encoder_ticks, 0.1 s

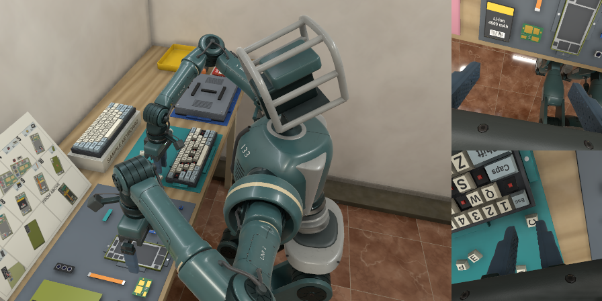R joints 117 22 -117 105 -69 69 80, 413 -61 51, 0 0 -100, 11 99 0, 24. L joints 10 111 18 125 -57 99 -141, 289 344 205, 0 0 -100, 0 -100 0, 110. Torso joints 263. Base. Camera 35 795 887, 14 -76 -64, -97 -22 4
3375,2295,719,3248,1263,2837,2961,24,2158,3311,2250,3466,1401,3177,444,110,263,0,0,2048

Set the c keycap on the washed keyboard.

3357,2278,713,3230,1249,2823,2969,24,2158,3310,2250,3467,1401,3177,444,110,263,0,0,2048
